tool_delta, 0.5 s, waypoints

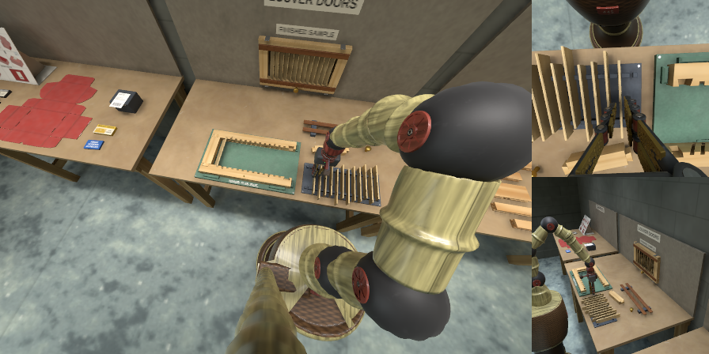R 249 776 367, 0 100 0, -98 0 18, 16. Base. Head 11 66. Camera 847, 0 91 41, 100 0 0

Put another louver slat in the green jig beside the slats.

R500500521 B500500500
